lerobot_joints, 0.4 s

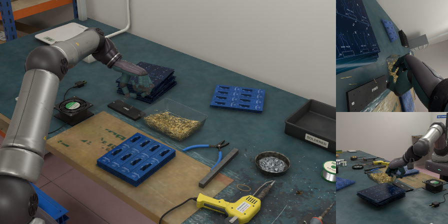R joints -36 62 -6 41 -43 91 76, 652 213 50, -20 -37 -91, 70 -71 14, 4, tips 18 33 107, 18 61 108, 6 43 74, -10 40 66, -21 39 60. Torso joints 474. Base. Camera -263 -746 821, 63 57 -53, 67 -74 -1
{"j1.pos": -35.5, "j2.pos": 61.9, "j3.pos": -5.7, "j4.pos": 40.5, "j5.pos": -43.5, "j6.pos": 91.1, "j7.pos": 75.7, "grip.pos": 4, "thumb_x.pos": 17.8, "thumb_y.pos": 33.1, "thumb_z.pos": 106.6, "index_x.pos": 18.2, "index_y.pos": 61.2, "index_z.pos": 108.2, "middle_x.pos": 6.5, "middle_y.pos": 43.2, "middle_z.pos": 74.2, "ring_x.pos": -9.8, "ring_y.pos": 40.4, "ring_z.pos": 66.1, "little_x.pos": -21.0, "little_y.pos": 39.1, "little_z.pos": 59.6, "t1.pos": 474.4, "forward.pos": 0.0, "left.pos": 0.0, "turn_left.pos": 0.0}

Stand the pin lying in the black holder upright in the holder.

{"j1.pos": -35.4, "j2.pos": 56.0, "j3.pos": -3.6, "j4.pos": 51.2, "j5.pos": -40.0, "j6.pos": 82.3, "j7.pos": 96.1, "grip.pos": 4, "thumb_x.pos": 17.3, "thumb_y.pos": 32.9, "thumb_z.pos": 107.1, "index_x.pos": 18.1, "index_y.pos": 61.8, "index_z.pos": 108.2, "middle_x.pos": 5.7, "middle_y.pos": 43.1, "middle_z.pos": 74.2, "ring_x.pos": -9.8, "ring_y.pos": 40.5, "ring_z.pos": 66.3, "little_x.pos": -21.1, "little_y.pos": 39.2, "little_z.pos": 59.0, "t1.pos": 474.4, "forward.pos": -0.2, "left.pos": 0.0, "turn_left.pos": 0.0}
